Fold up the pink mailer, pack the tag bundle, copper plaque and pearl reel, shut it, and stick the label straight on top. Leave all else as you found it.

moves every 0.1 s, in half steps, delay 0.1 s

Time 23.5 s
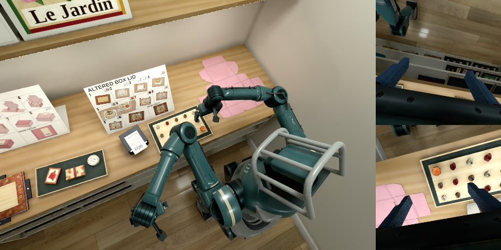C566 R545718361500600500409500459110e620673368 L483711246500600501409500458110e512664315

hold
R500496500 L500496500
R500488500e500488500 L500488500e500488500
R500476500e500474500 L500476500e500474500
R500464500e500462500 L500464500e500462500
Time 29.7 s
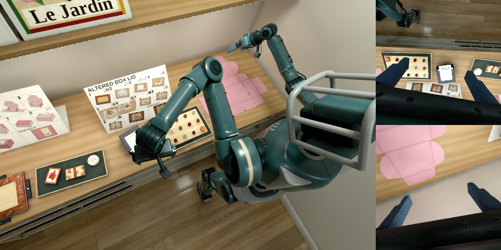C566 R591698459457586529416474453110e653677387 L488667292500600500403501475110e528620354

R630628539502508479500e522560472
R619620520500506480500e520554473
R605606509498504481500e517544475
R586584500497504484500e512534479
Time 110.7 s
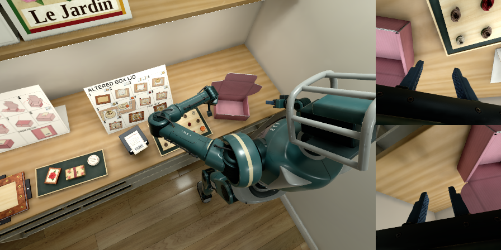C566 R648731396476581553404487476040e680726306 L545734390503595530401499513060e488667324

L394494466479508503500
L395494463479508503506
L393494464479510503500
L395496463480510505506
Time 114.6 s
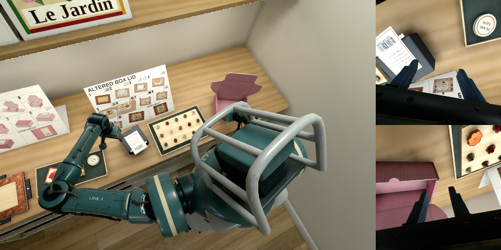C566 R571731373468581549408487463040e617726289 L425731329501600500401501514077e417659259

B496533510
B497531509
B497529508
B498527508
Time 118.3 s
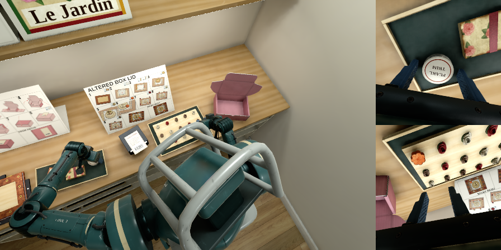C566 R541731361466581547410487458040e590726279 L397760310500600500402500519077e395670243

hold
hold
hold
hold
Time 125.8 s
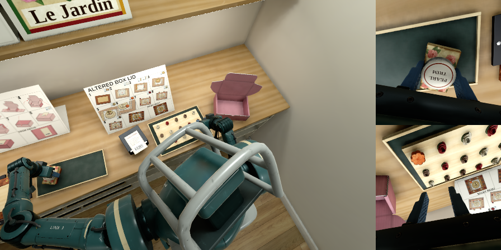C566 R541731361466581547410487458040e590726279 L352756289501600500400501506055e394666237

hold
L499500498
hold
L500502500
L500504500500500500521
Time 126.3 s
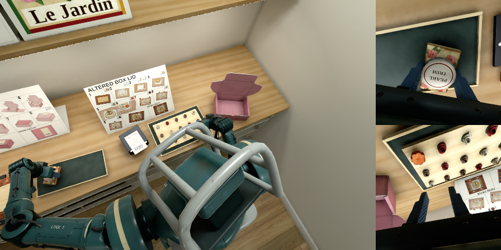C566 R541731361466581547410487458040e590726279 L352756289500600500400500506055e394667237

hold
hold
hold
hold
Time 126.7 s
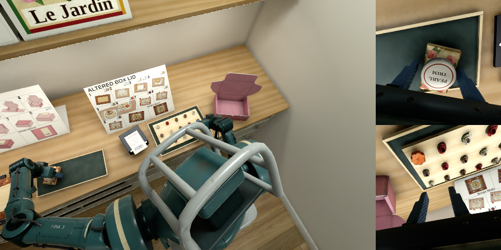C566 R541731361466581547410487458040e590726279 L352757289500600500400500506076e394667237

hold
L500502500
L500510500
L500520500500500500475
L501516502
L501506502
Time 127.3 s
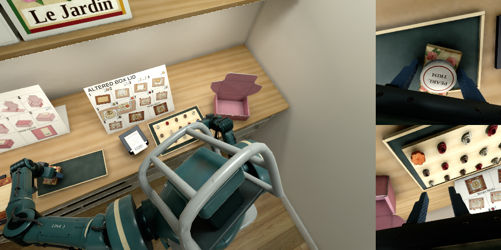C566 R541731361466581547410487458040e590726279 L352759288500600500400500506073e394668238

hold
hold
hold
L500494500500500500492
L505458502
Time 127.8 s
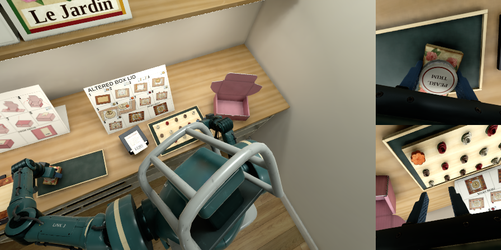C566 R541731361466581547410487458040e590726279 L352760289500600500400500506057e394669239

L514424507500498500500
L539418522500496500500
L564438534500494500500
L582458544498492501500e497476493
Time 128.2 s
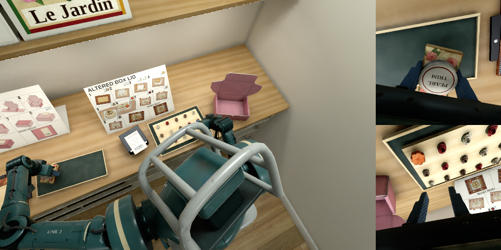C566 R541731361466581548410487458040e590726279 L355748290500600500400500505057e393663233

L590470547500490500500
L593476548499490498500
L592480546499490498500
L591480548500490500500
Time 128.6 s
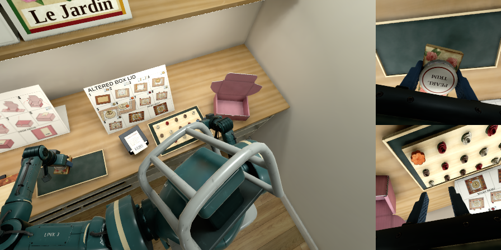C566 R541731361466581547410487458040e590726279 L373741300500600500400500498057e392659232

L592482550500490500500
L593484549502490499500
L594490547501490497500e502500543
L593494548500490500500
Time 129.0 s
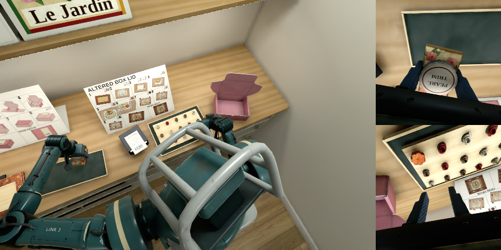C566 R541731361466581547410487458040e590726279 L392737310500600500400500491057e393660238

L593496548500490500500
L593498549500490500500
L593500548500490500500
L593500549500490500500e520506572
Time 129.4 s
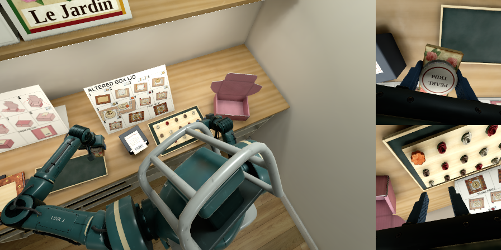C566 R541731361466581547410487458040e590726279 L412736320500600500401500484057e394662250

L595500548501490497500
L593498549502490499500
L593500548500490500500
L593498548500490500500
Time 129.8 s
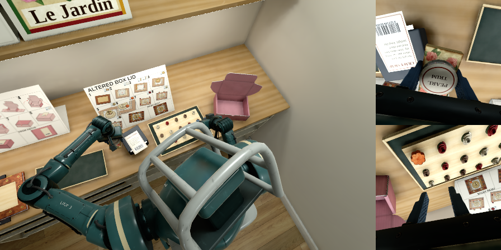C566 R541731361466581548410487458040e590726279 L431736330500600500403500476057e399664265

L595496548500490500500
L593494549502490499500e552508573
L594494547502490499500e554504570
L593492548502492499500e560502567
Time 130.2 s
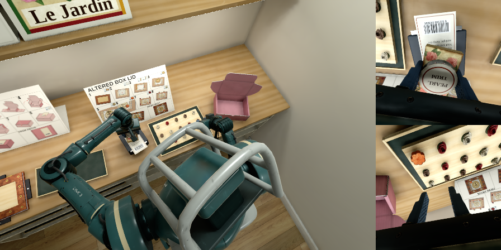C566 R541731361466581547410487458040e590726279 L451736340500600500405500469057e409667280

L593492548500492500500e565502565
L593490549500490500500
L594492547500490500500
L593490548502490499500
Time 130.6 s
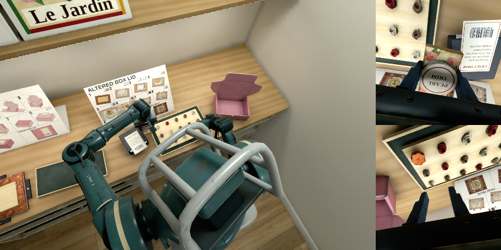C566 R541731361466581547410487458040e590726279 L470734351500600500407500463057e422667294

L586492544502490499500
L555494528
L520498510
hold
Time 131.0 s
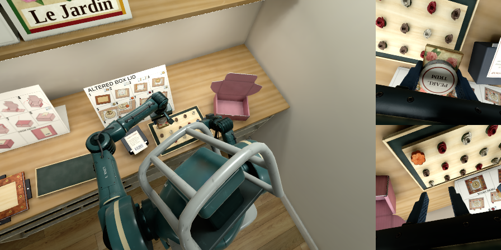C566 R541731361466581547410487458040e590726279 L487733359500600500410500457057e437668303

hold
hold
hold
B500499498
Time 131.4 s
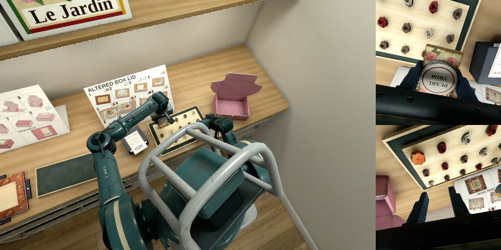C566 R541731361466581547410487458040e590726279 L487733359500600500410500457057e438668303

B501495494
B503489487
B504484479
L503500501 B505479472
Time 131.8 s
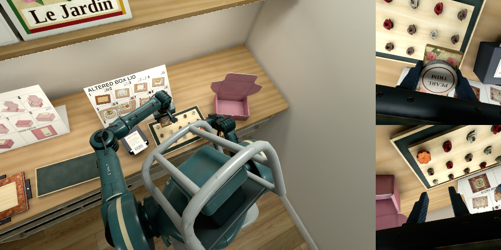C566 R546731363467581548409487460040e592726279 L492732362500600500409500459057e440668306

B506474467
B508470462
B508467457
B508464454
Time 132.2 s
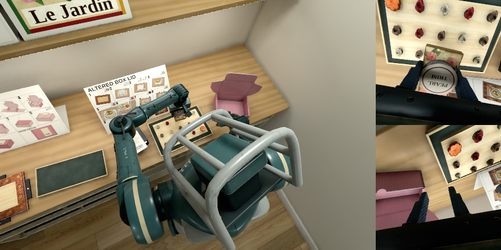C566 R567731367472581551406487469040e603726279 L513733372500600500405500469057e454668321

B508462451
B509462450
B509462450
B508462452
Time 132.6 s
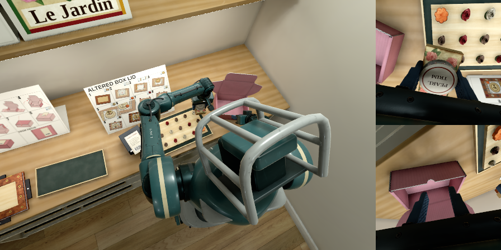C566 R596731370479581555402487483040e619726278 L543733382500600500402500482057e478668340

B508464454
B507467457
B507471462
B506475467
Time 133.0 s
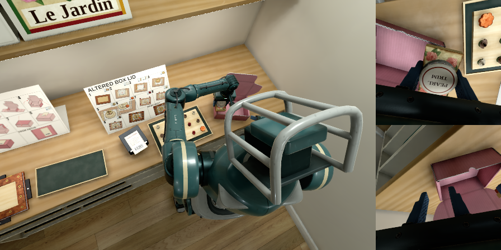C566 R624731369487581557401486496040e635726274 L573733388500600500400500496057e503668355

B505479473
B504484479
B503489486
hold
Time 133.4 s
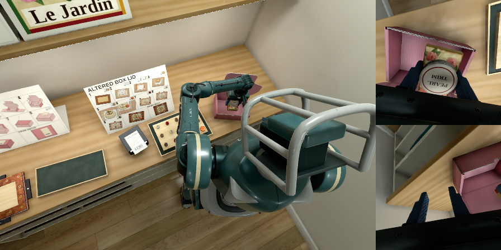C566 R639731367491581558401486503040e644726271 L590733389500600500400500503057e519668362

hold
hold
hold
hold
